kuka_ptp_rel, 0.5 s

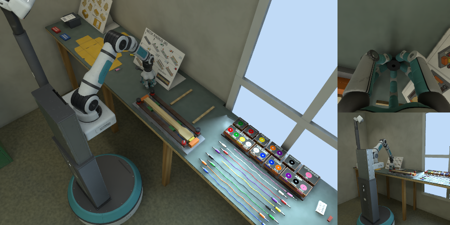R joints -13 47 96 0 37 49, 608 128 20, 0 0 -100, 81 -59 0, 27, tips 0 -21 146, 20 -6 146, 13 17 145, -13 18 145, -22 -7 146. Torso joints 754. Base. Camera -278 -961 1446, 45 43 -78, 73 -69 3

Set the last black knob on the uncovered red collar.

PTP_REL {A1 0.09, A2 -2.65, A3 0.66, A4 -0.03, A5 2.01, A6 -0.58}
GRIP(11.4)
SET_thumb({thumb_x 0.0, thumb_y 2.8, thumb_z -2.0})
SET_index({index_x -4.0, index_y 1.2, index_z -2.6})
SET_middle({middle_x -2.2, middle_y -2.9, middle_z -3.3})
SET_ring({ring_x 2.4, ring_y -3.0, ring_z -2.6})
SET_little({little_x 4.9, little_y 0.9, little_z -3.9})
